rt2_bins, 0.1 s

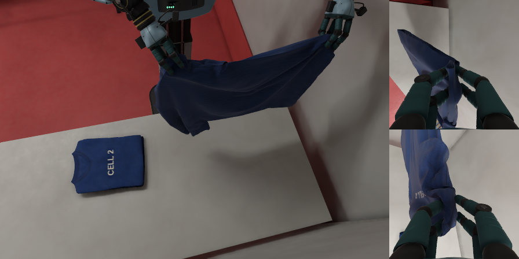R 527 -105 705, 66 43 -62, 74 -18 65, 0, tips 18 -8 132, 19 7 133, -19 7 132, -19 -5 132. L 525 411 687, 67 -27 -69, 72 2 69, 0, tips 19 5 132, 19 -10 132, -19 1 129, -19 14 130. Base. Camera 989 -185 1362, -36 13 -93, 22 97 5

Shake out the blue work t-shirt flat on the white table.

0 128 128 128 128 128 128 255 128 128 128 128 128 128 128 128 128 128 128 128 128 128 128 128 128 128 255 128 128 128 128 128 128 128 128 128 128 128 128 128 128 128
